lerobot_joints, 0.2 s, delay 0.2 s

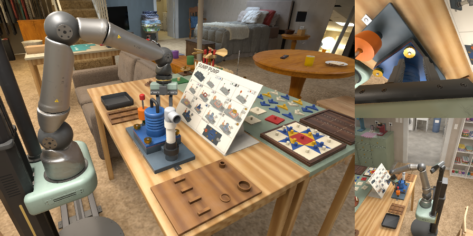R joints 25 12 26 106 -13 69 127, 467 -47 122, -8 -13 -99, 86 -51 0, 38. Torso joints 374. Base. Camera 105 -837 542, 42 78 -47, 88 -48 -1
{"j1.pos": 24.8, "j2.pos": 11.6, "j3.pos": 25.6, "j4.pos": 106.0, "j5.pos": -13.3, "j6.pos": 68.7, "j7.pos": 126.8, "grip.pos": 34, "t1.pos": 373.6, "forward.pos": 0.0, "left.pos": 0.0, "turn_left.pos": 0.0}

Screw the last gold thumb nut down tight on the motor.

{"j1.pos": 29.0, "j2.pos": 11.1, "j3.pos": 22.2, "j4.pos": 94.8, "j5.pos": -12.4, "j6.pos": 79.0, "j7.pos": 116.6, "grip.pos": 34, "t1.pos": 373.5, "forward.pos": 0.0, "left.pos": -0.1, "turn_left.pos": 0.0}
